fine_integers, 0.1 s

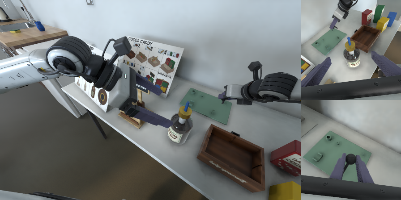R 616 -284 111, 66 -1 -75, -2 -100 0, 30. L 395 18 227, 23 -72 -66, -95 -30 0, 128. Camera 150 14 490, 70 12 -70, 17 -99 0
61563,-28437,11070,29315,-362,11091,2995,39534,1839,22697,20059,-14680,9113,12754

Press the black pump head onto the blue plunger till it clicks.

58339,-25076,13819,29328,-485,10937,0,39522,1842,22721,20076,-14677,9122,12754
